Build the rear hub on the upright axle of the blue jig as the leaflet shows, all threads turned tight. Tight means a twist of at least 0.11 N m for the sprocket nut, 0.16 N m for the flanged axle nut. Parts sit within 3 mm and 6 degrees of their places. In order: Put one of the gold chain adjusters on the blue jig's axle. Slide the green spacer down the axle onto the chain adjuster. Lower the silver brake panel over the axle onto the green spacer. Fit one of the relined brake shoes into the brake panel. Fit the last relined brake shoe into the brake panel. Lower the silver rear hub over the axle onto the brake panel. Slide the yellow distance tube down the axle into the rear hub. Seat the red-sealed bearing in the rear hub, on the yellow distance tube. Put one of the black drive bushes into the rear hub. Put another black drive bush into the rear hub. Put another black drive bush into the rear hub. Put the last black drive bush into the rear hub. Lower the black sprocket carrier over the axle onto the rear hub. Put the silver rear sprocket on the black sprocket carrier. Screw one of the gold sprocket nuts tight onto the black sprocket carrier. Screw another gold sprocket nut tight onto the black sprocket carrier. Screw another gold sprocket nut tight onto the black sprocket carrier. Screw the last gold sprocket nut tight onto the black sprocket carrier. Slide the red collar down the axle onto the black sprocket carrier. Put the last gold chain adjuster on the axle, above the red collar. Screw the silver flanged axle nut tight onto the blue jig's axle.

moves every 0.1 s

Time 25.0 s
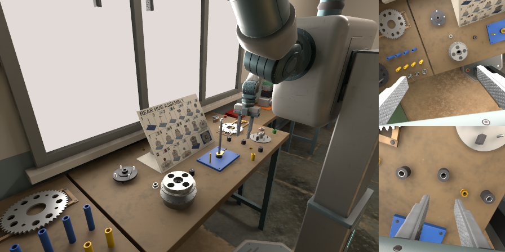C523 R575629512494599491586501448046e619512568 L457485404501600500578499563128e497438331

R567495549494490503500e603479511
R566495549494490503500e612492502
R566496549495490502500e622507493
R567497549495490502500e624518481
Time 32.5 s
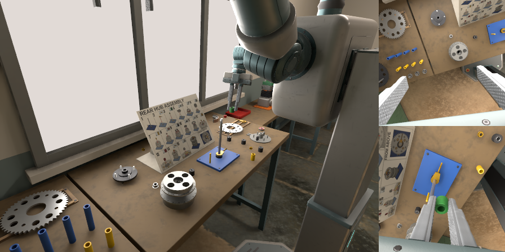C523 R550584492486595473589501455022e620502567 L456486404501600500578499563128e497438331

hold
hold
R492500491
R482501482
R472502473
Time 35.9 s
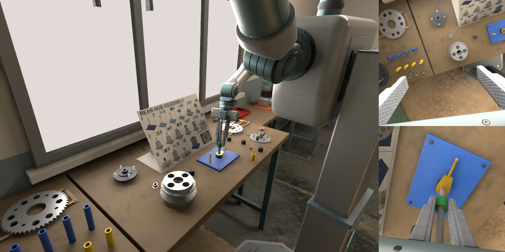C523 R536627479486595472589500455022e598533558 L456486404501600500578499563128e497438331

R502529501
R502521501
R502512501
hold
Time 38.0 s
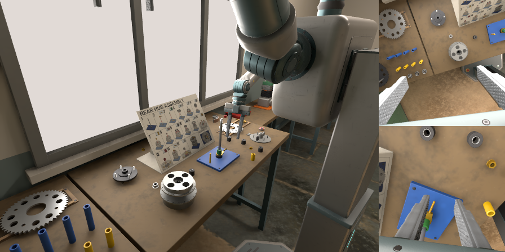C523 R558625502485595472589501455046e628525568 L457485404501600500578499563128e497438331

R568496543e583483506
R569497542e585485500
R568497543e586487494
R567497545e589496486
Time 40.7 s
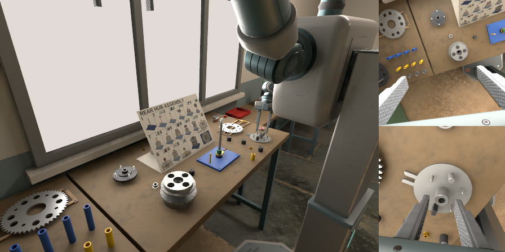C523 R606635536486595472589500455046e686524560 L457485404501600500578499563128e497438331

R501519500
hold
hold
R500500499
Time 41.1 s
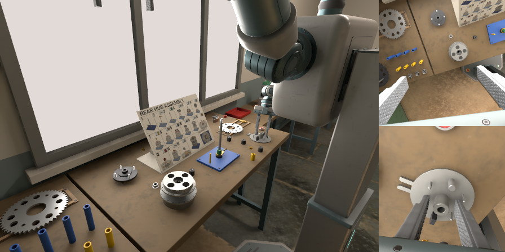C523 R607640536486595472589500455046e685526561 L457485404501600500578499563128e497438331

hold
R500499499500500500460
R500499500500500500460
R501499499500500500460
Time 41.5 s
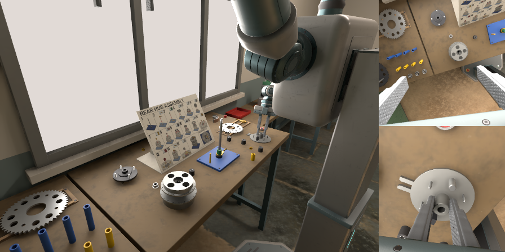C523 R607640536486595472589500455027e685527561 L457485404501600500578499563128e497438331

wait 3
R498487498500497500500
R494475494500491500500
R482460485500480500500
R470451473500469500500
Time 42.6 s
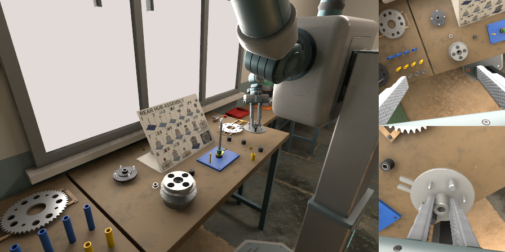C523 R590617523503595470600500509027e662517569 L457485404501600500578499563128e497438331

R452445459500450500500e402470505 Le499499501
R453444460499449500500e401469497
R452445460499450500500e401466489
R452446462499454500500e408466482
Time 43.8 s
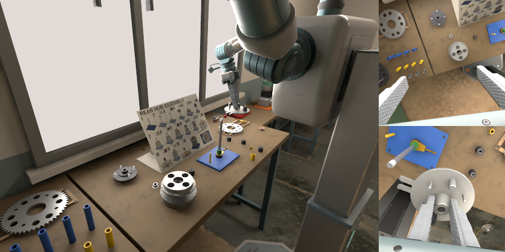C523 R557582498528595486545501590027e602496561 L457485404501600500578499563128e497438331

hold
R492499491
R482500482
R471500472e462502481
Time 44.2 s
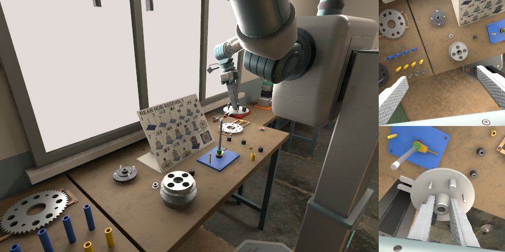C523 R555582496528595486544500590027e598496559 L457485404501600500578499563128e497438331

R464500467e456502476
R462500464e454504473
R463500464e456505472
R470501469e465504476
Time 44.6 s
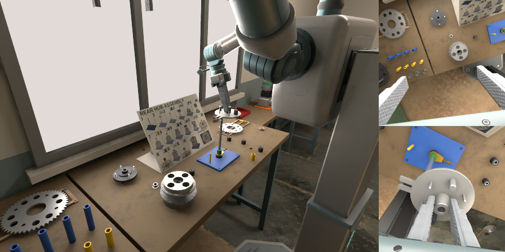C523 R542582485529595486544500590027e583497551 L456486404501600500578499563128e497438331

R478503477
R487506486
R494508494
R499510498
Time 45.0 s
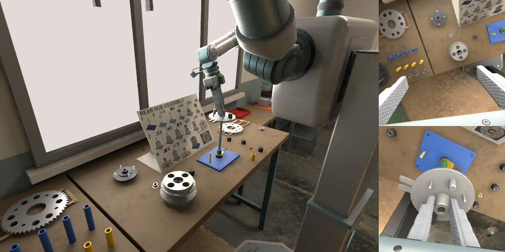C523 R536584479528595486544500590027e576499546 L456486404501600500578499563128e497438331

R501510500
hold
R502503499
hold
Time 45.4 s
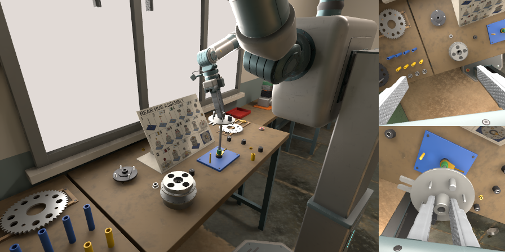C523 R536587479528595486544500590027e576501546 L456486404501600500578499563128e497438331

hold
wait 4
R502498501
hold
hold
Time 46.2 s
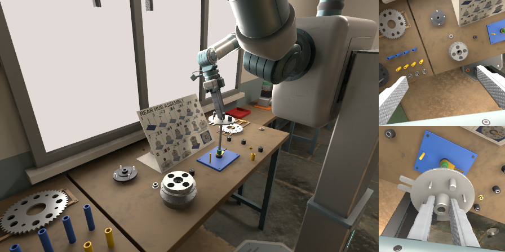C523 R536587479528595486544500590027e576501546 L456486404501600500578499563128e497438331

hold
R502511500
R502524500
R502537500
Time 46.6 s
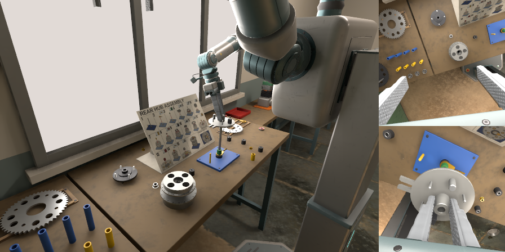C523 R536592479528595486544501590027e576503546 L457486404501600500578499563128e497438331

R502543500e495527498
R502546500e494528497
R502547500500500500500e495531496
R502547500e495532495
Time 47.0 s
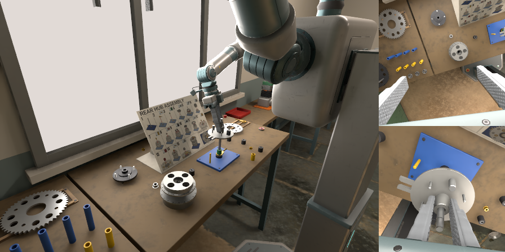C523 R536607479528595485544501590027e574512546 L456485404501600500578499563128e497438331

R502546500e496532495
R502542500e497529495
R502535501e497524495
R502527500e498518496
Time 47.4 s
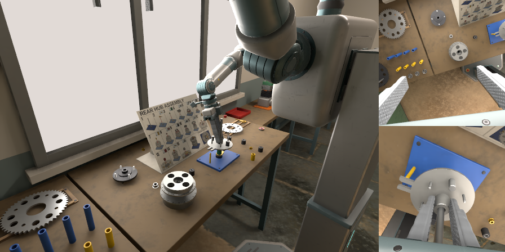C523 R536621479528595485544501590027e573522544 L456486404501600500578499563128e497438331

R502520500
R502515500
R502512500
R502508500
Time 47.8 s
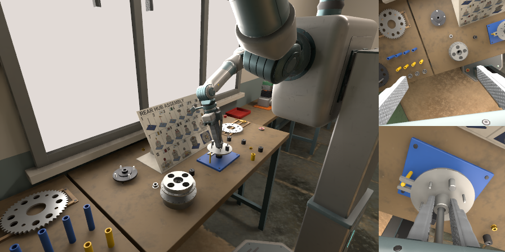C523 R536626479528595486544501590027e573526543 L456486404501600500578499563128e497438331

hold
hold
R502500501500500500513
hold
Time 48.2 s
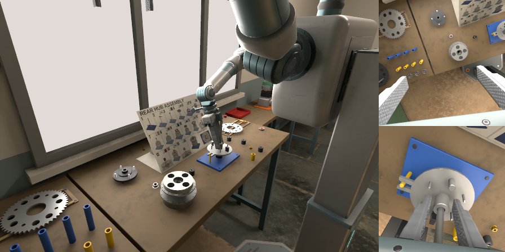C523 R536627479528595486544500590040e573527543 L457486404501600500578499563128e497438331

R502500500
hold
R501497499
R501486499
R501470500
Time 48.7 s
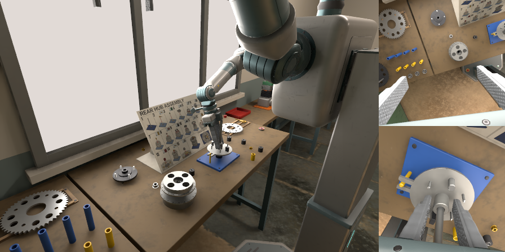C523 R536626479528595485544500590040e573527543 L456486404501600500578499563128e497438331

R501449500
R502433500500501500503e504455508 Le498500502
R502422500500504500500e507448508
R502420500500508500500e511447509
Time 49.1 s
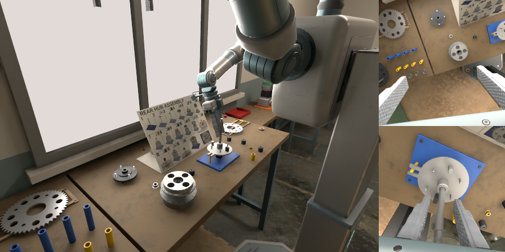C523 R536607480528595485546500589043e575514546 L456486404501600500578499563128e497438331

R501429503500515500500e516456511
R501443510500522500500e522465514
R500467525500528500500e532479521
R500489540500532500500e541492527
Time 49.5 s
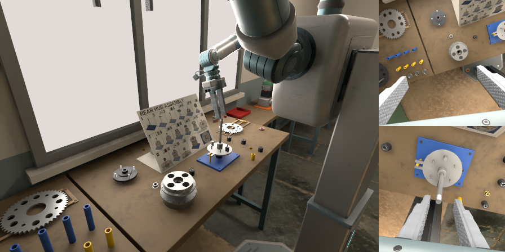C523 R536587482523595481563500577043e582501550 L456486403501600500578499563128e497438331

R499509557500534500500e547505530
R500521568500536500500e550513530
R500529575500537500500e551519528
R501532577501538501500e551518525
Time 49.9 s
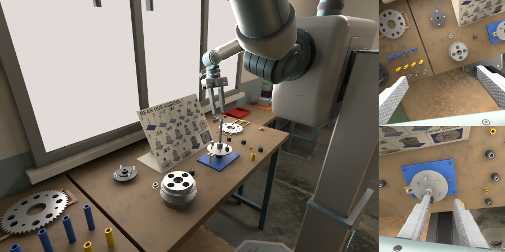C523 R535592503514595473588500547043e598503560 L457486404501600500578499563128e497438331

R502532579502538501500
R503532579502537500500
R502532579501537500500
R499532579501538500500
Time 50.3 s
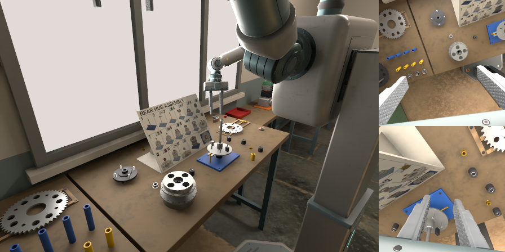C523 R536603528502595470600500506043e613510566 L457486404501600500578499563128e497438331

R493532579502539500500
R484532578502539500500e507521501
R474532575502539500500e491522497 Le499499503
R464531572502538500500e477525492
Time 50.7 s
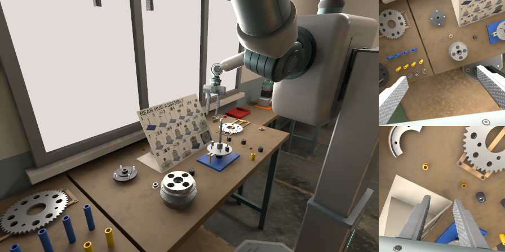C523 R532614554490596473593499462043e618517567 L457485404501600500578499563128e497437331

R457531568502538500500e465527487
R454529563502536500500
R459529553502533501500
R467530540502528501500
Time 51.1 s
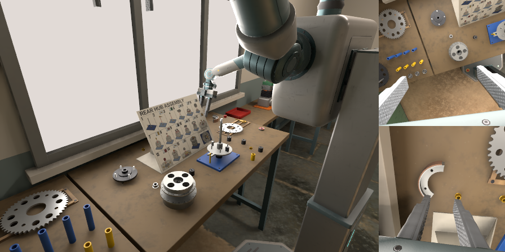C523 R518624576481596480570499428043e606526563 L456486404501600500578499563128e497438331

R479527524502519501500
R488522512
R495513504501504501500
hold
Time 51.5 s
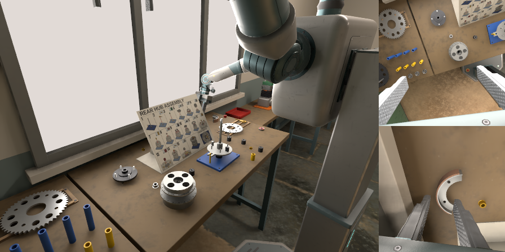C523 R513632582477596484557500418043e599533559 L456486404501600500578499563128e497438331

hold
hold
hold
hold
R500499498
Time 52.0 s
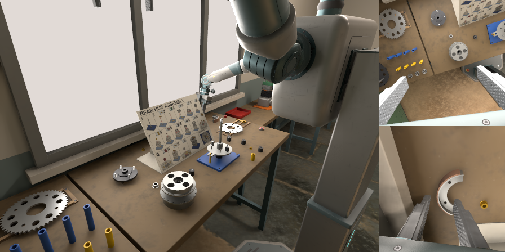C523 R513633582477596485556500417043e599534558 L456486404501600500578499563128e497438331

hold
hold
hold
hold
R502506500500501500500
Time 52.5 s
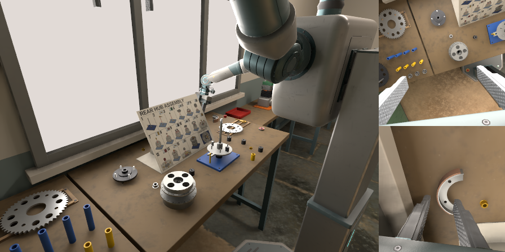C523 R512633582477596485556500417043e599534558 L456486404501600500578499563128e497438331

R503513500
R503520500
R503522501
R502521501
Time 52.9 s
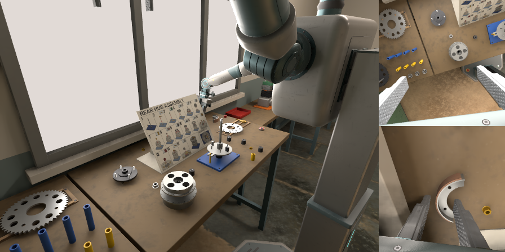C523 R513639582477596485556500417043e597538557 L456486404501600500578499563128e497438331

R502518500
R502512499
hold
hold
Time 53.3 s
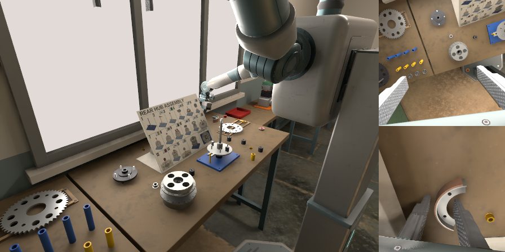C523 R513643582477596485556500417043e596542555 L456486404501600500578499563128e497438331

hold
R502499500500501500460
R502498500500501500460
R501498500500500500460
hold
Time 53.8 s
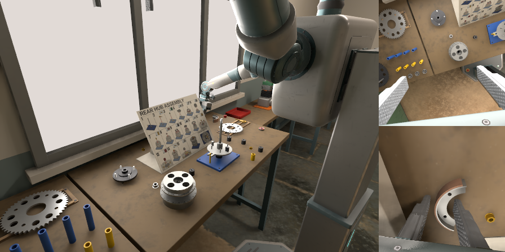C523 R513643583477596485555500417043e596542555 L456486404501600500578499563128e497438331

R501499499
R502499499500500500469
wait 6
R502499500
hold
hold
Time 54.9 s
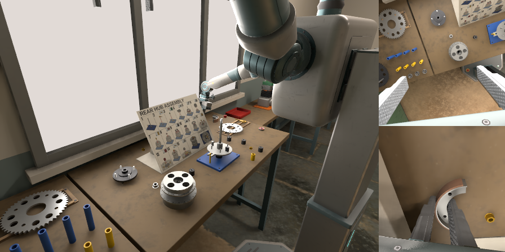C523 R513643583477596485555500417022e596542555 L456486404501600500578499563128e497438331

R504489498500502500500
R506478495501504500500
R514468489501509500500
R522464480500513501500
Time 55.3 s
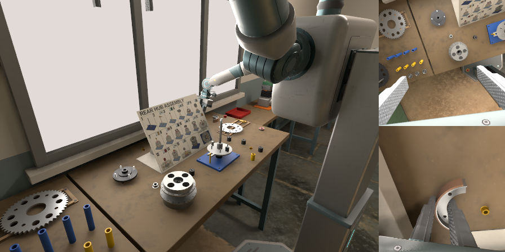C523 R515637581477596488550501414022e600536558 L456486404501600500578499563128e497438331

R531462473499517501500
R538459466499519501500e545445523
R542458461499521500500e541440518
R545458454499523500500
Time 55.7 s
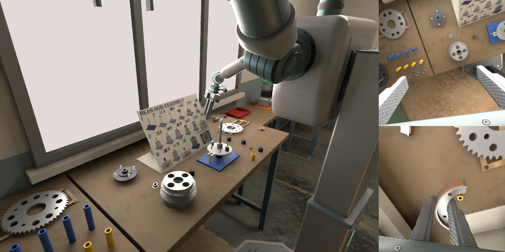C523 R526624570473596494530502405022e616518567 L457486404501600500578499563128e497438331

R545461448498525499500e539455509
R543467442498526499500e539479507
R539473438498526499500e536499506
R535482433499527500500e525516504
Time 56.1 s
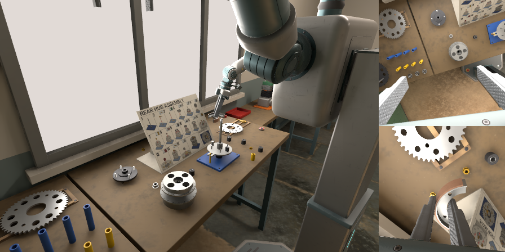C523 R540614551473596500502500400022e629507569 L457486403501600500578499563128e497438331

R529487430500528500500e509522502
R522494426500529500500e489525499
R515499424500529501500e469528495
R508502422500529501500e449531489
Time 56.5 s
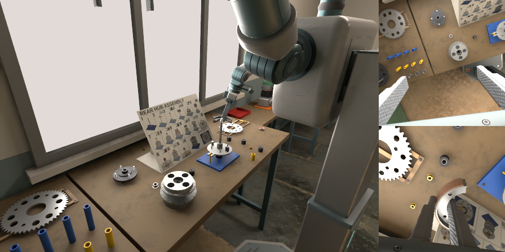C523 R547612527474596509470501405022e628514569 L457485404501600500578499563128e497438331

R503505421500528500500e435535483
R499508421500526500500e426539476
R495509424499524500500e424540468
R493509432499520501500
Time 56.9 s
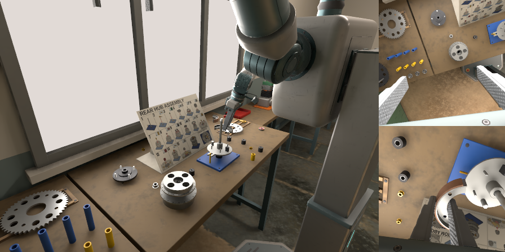C523 R545615502478596516444501417022e606526563 L456486404501600500578499563128e497438331

R493507443499516501500
R495505458500511501500
R497503473500507500500
R499502486
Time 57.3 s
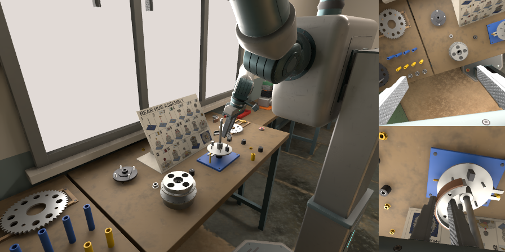C523 R543617488480596519434501425022e590536553 L456486404501600500578499563128e497438331

R501501494
hold
hold
hold
R500507499500499500500
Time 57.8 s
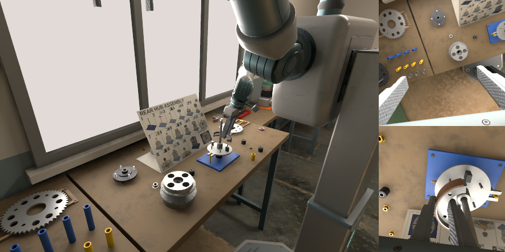C523 R543617488480596518433501425022e588537552 L457486404501600500578499563128e497438331

R500515499499498500500
R500520500e503510499
R501518500
R501515501
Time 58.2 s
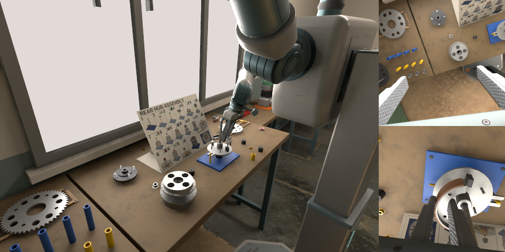C523 R542623488480596517435500424022e589540552 L456486404501600500578499563128e497438331

R501513500
R501513500
R502512500
R502509500
